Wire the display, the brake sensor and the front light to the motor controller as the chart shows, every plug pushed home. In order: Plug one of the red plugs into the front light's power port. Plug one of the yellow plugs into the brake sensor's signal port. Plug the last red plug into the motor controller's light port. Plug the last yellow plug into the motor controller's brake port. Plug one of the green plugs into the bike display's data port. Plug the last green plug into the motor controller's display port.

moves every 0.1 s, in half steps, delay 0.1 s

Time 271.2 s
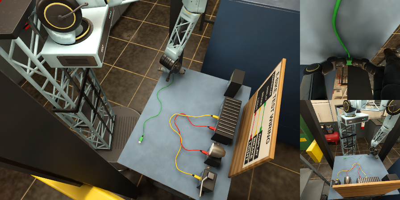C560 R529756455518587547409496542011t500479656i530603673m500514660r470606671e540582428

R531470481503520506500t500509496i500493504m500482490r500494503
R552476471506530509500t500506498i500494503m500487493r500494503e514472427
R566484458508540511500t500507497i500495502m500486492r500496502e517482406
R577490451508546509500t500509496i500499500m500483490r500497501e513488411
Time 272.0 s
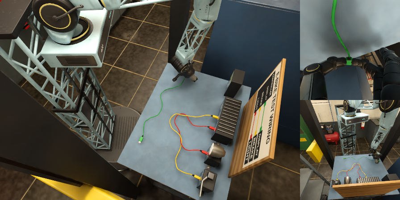C560 R556749439535585539449483584011t500479656i530594676m500513660r470597676e544575402

R572498468500550500500r500499500e498494514
R569496466496550499500r500499500e496492537
R567494464493550497500r500499500
R563494467492550499500
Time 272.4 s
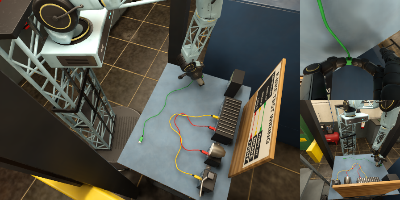C560 R572749431547586522483484597011t500479656i530595676m500513660r470595676e544574406

R563496467488550500500
R561496467486550500500
R560496470486548500500
R558494470486546502500
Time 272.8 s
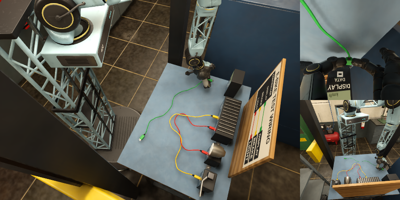C560 R586748423549587498520491598011t500479656i530595676m500513660r470595676e541573422

R551496475488540502500e471510606
R542496483490528502500e473512590
R527498489492516501500e480514562
R513500494
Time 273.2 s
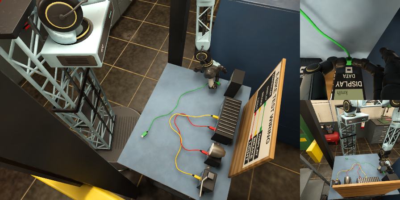C560 R594748418546587482541497591011t500479656i530595676m500513660r470595676e537575438

R504500497t500515492i500499501m500475483r500499500
Rt500512494i500497502m500480487r500497501
Rt500508496i500494503m500485491r500494502
Rt500506497i500497501m500487493r500497501
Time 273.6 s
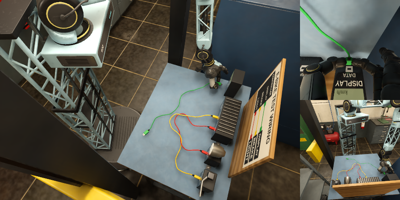C560 R595748418546587481541498591011t500479656i530592678m500513660r470592677e536575439

Ri500500499r500500501
Rt500507497i500503499r500503499
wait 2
R500500498
hold
